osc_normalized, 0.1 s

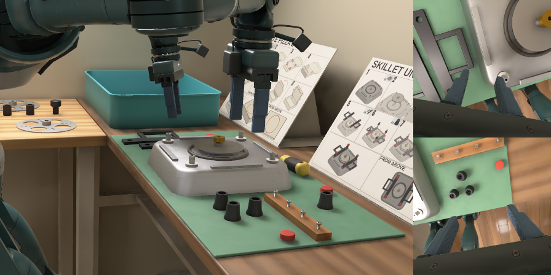R 399 -301 1005, 0 0 -100, 0 -100 0, 80. L 418 136 919, 14 -14 -98, -51 -86 5, 43. Base. Camera -54 -1245 1241, 36 90 -25, 93 -36 6

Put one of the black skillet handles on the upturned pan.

[0.000, 0.000, 0.000, 0.000, 0.000, 0.000, -0.46, 0.075, 0.133, -0.024, 0.037, 0.064, 0.187, 0.22, 0.000, 0.000, 0.000]
